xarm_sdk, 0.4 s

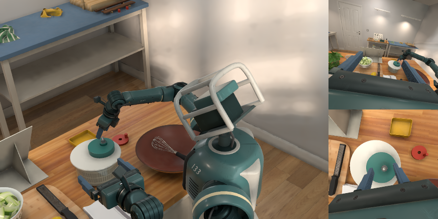R 515 -424 208, 40 -18 -90, -39 -92 1, 54. L 378 254 568, 62 -78 -7, -78 -62 -4, 110. Base. Camera 157 1150 1345, 4 -84 -55, -100 -2 -5
right.set_servo_cartesian([515.0, -424.1, 208.1, 179.7, -26.1, -22.7])
right.set_gripper_position(419)
left.set_servo_cartesian([378.1, 253.5, 568.1, -147.4, -85.3, -84.0])
left.set_gripper_position(850)
base.move(0.0, 0.0, 0.0)

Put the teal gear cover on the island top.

right.set_servo_cartesian([515.0, -424.2, 166.8, 179.6, -26.0, -22.7])
left.set_servo_cartesian([378.1, 253.5, 568.1, -147.1, -85.3, -84.2])
